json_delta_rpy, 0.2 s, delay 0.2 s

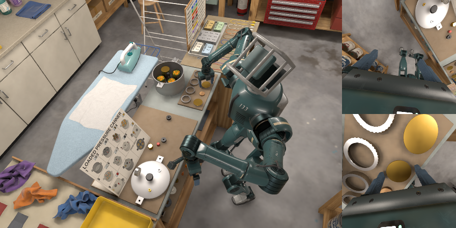R 117 -520 31, 0 0 -100, -100 -7 0, 82. L 440 288 422, -1 0 -100, 0 -100 0, 110. Base. Camera 527 724 1409, -5 -61 -79, -97 23 -11

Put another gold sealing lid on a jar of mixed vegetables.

{"right": {"grip": 0.55}}
